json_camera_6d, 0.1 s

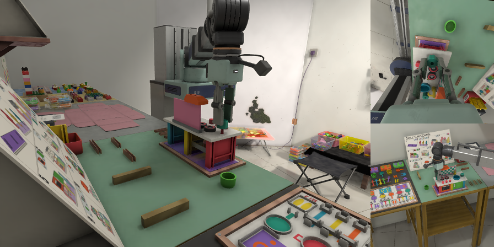R 92 -15 544, -1 96 28, -71 19 -68, 24. Camera 269, 1 -96 -28
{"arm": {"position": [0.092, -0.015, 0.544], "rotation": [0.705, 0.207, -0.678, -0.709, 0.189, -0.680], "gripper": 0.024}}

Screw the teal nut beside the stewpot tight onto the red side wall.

{"arm": {"position": [0.091, -0.015, 0.544], "rotation": [0.705, 0.206, -0.679, -0.709, 0.190, -0.679], "gripper": 0.018}}
